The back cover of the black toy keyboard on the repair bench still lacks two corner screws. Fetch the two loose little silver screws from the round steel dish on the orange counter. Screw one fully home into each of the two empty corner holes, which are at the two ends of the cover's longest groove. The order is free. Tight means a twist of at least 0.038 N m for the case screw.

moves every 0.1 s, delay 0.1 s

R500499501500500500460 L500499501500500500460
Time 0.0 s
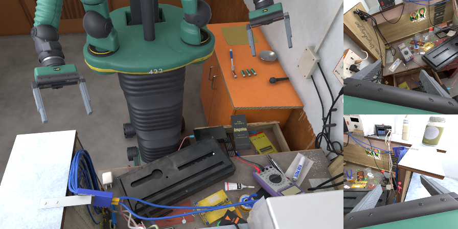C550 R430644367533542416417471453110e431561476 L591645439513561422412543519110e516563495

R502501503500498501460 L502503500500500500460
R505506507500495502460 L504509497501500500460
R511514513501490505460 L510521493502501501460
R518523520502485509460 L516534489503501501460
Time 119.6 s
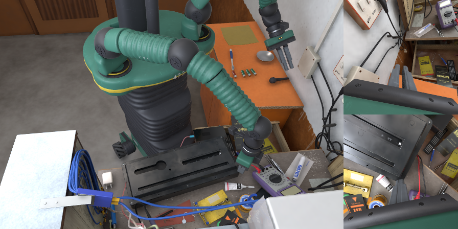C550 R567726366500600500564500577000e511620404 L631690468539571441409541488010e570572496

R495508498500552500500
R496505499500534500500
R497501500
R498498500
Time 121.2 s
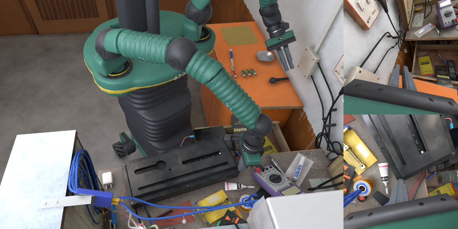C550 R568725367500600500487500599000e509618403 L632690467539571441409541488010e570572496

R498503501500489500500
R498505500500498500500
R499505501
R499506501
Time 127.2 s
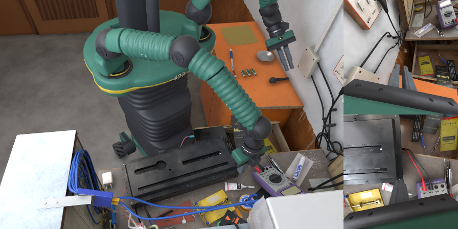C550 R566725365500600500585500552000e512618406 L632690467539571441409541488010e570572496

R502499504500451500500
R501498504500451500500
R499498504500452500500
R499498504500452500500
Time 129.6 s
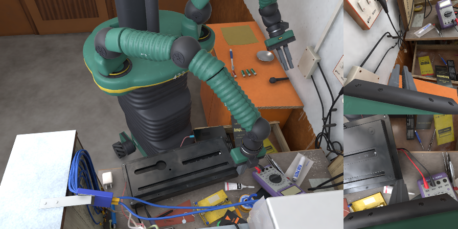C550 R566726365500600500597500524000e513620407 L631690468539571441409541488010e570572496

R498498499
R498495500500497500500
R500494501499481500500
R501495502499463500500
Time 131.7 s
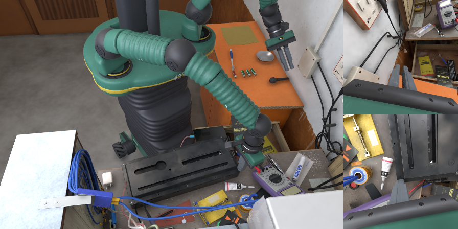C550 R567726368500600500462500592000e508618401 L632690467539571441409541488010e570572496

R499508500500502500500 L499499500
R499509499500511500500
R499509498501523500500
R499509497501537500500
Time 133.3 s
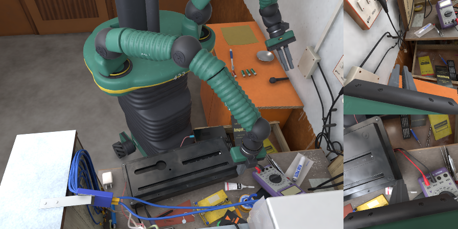C550 R566726365500600500598500519000e512619407 L632690467539571441409541488010e570572496

R501495502500462500500
R502498502500453500500
R502499502500452499500
R501499503500452500500
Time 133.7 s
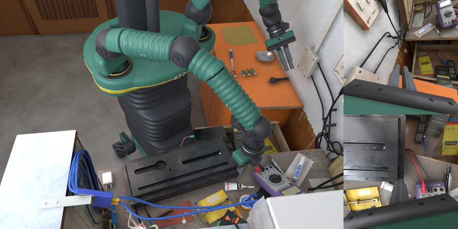C550 R567725365500600500575500567000e511619405 L632690467539571441409541488010e570572496

R500498504500451500500
R500498505500451500500
R499498504500451500500
R498499504500451500500
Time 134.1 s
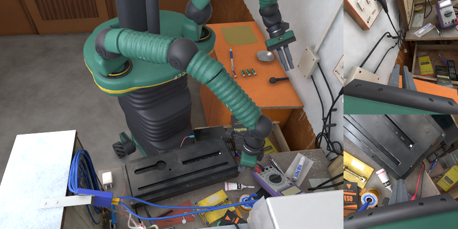C550 R567725366500600500522500598000e510618403 L632690467539571441409541488010e570572496

R498499504500455500500
R499501503500472500500
R498503501500489500500
R498505500
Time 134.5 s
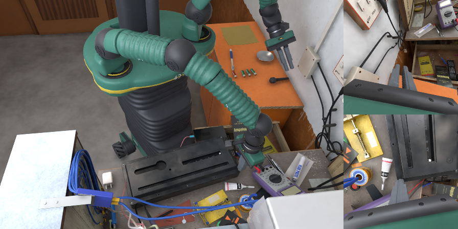C550 R567726368500600500463500593000e508618401 L632690467539571441409541488010e570572496

R499505500
R499506500
R499508500500502500500
R499509499500512500500
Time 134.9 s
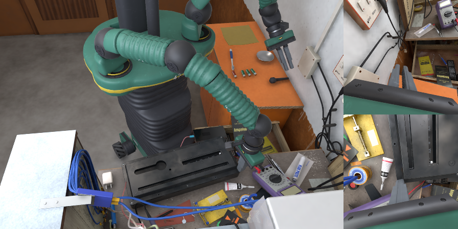C550 R567727368500600500461500592000e508619401 L631690468539571441409541488010e570572496

R499509498501523500500
R499509497501538499500
R499509496500549499500
R498509496500554500500
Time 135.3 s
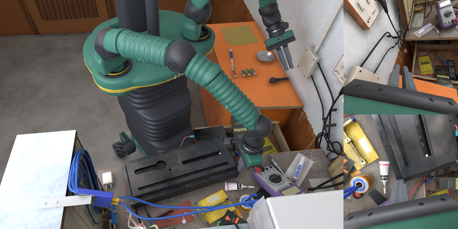C550 R567727367500600500500500600000e510620403 L631690468539571441409541488010e570572496

R498509496500555500500
R497509496500556500500
R496509497500556499500
R496509497500555499500
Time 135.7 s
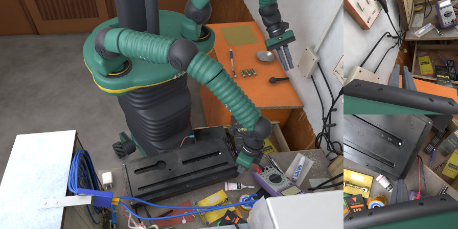C550 R567727366500600500564500577000e511621405 L631690468539571441409541488010e570572496

R495508498500552500500
R496505499500534500500
R497501499
R498498499
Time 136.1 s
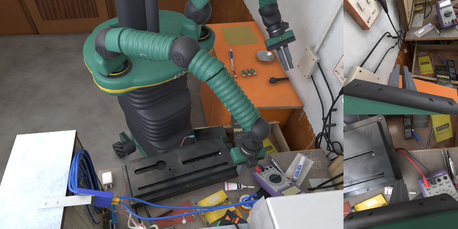C550 R566727365501600500598499520000e512619407 L631690467539571441409541488010e570572496

R498495499499498500500
R500494500499481500500
R502495502500463500500
R502498502500453500500
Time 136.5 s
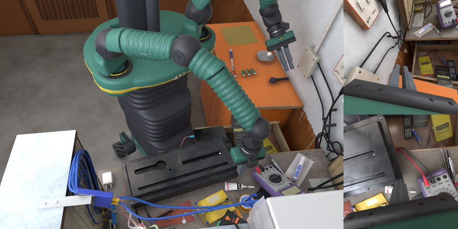C550 R566725365500600500593500537000e512618406 L632690467539571441409541488010e570572496

R501499503500451500500
R501499503500451500500
R501498504500452500500
R500498504500452500500
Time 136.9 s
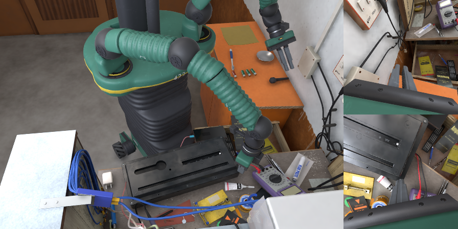C550 R567725366500600500554500584000e510619404 L632690467539571441409541488010e570572496

R500498505500451500500
R501498505500451500500
R502499505500455500500
R502499504500471500500
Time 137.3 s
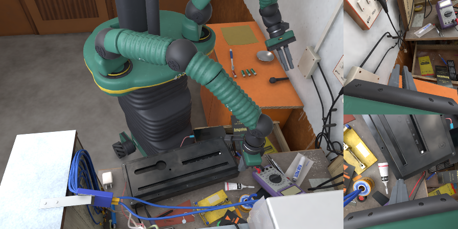C550 R568725367500600500486500599000e509619402 L632690467539571441409541488010e570572496

hold
hold
hold
R496500499
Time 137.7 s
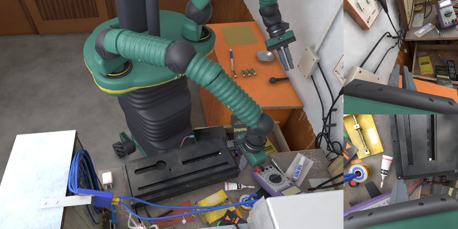C550 R569725368500600500461500592000e508619401 L632690467539571441409541488010e570572496

R494502498
R494504498
R497505500
R498506500
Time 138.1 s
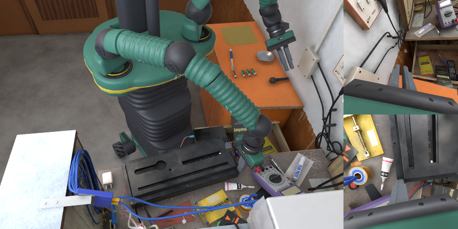C550 R567727368500600500462500592000e508619401 L632690467539571441409541488010e570572496

R498509500500502500500
R498509500500511500500
R499509499500523500500
R499509498501537500500
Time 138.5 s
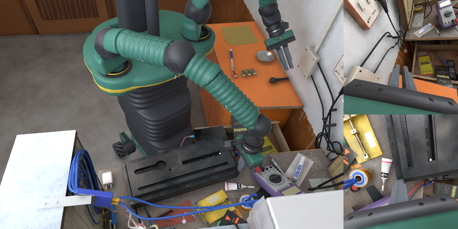C550 R568727367500600499472501596000e508620401 L631690468539571441409541488010e570572496

R498509497501548500500
R498509497501554500500
R497509497500555500500
R496509497500555499500
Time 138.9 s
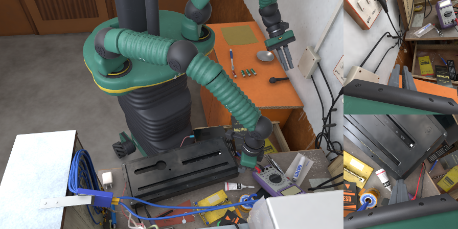C550 R567727366500600500548500588000e511621404 L631690468539571441409541488010e570572496

R496509497500555499500
R495509498500555500500
R495508499500552500500
R496505499500534500500
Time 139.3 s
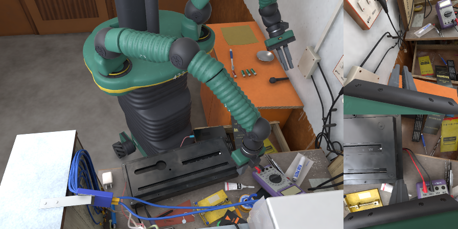C550 R566727365500600500593500538000e512620406 L631690468539571441409541488010e570572496

R497502500
R498498500
R498495500500497500500
R500494501500481500500
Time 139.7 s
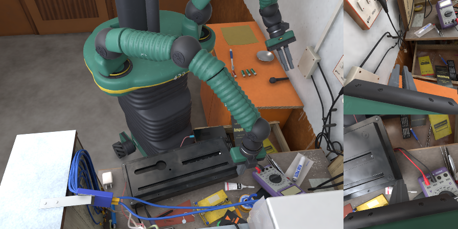C550 R566726365500600500598500519000e512619407 L632690467539571441409541488010e570572496

R501495502500463500500
R502498503500453500500
R502499503500451500500
R501499503500451500500
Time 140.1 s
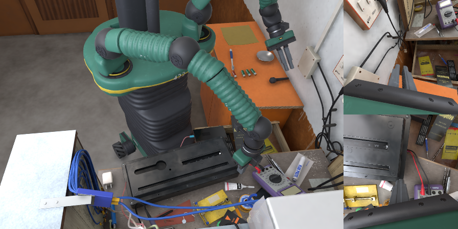C550 R567725365500600500575500566000e511619405 L632690467539571441409541488010e570572496

R501498503500451500500
R500498504500451500500
R500498505500451499500
R501499505500452499500
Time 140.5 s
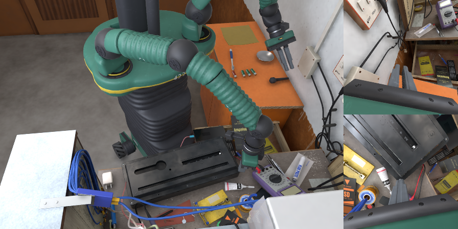C550 R568725367500600500513500599000e509619403 L632690467539571441409541488010e570572496

R502499506500455500500
R501499504500471500500
hold
hold
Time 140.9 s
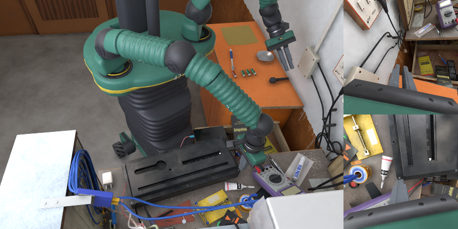C550 R569725368500600500462500592000e508619401 L632690467539571441409541488010e570572496

R499498501
hold
R498499500
R495501499
R494503498
R496505499
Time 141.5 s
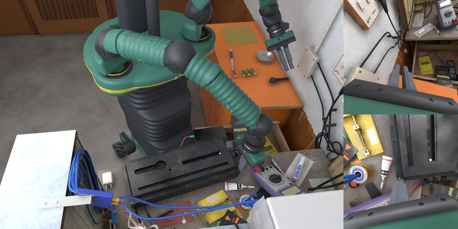C550 R568726368500600500462500593000e508619400 L632690467539571441409541488010e570572496

R498506500
R499509500
R499510500500505500500
R499510499500516500500
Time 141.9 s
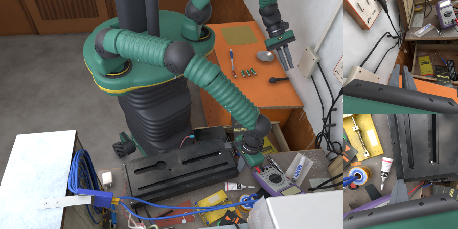C550 R567727368500600500463500593000e508620400 L631690468539570441409541488010e570572496

R499510498501530500500
R499510497501544500500
R498510497501552500500
R497510496500554500500
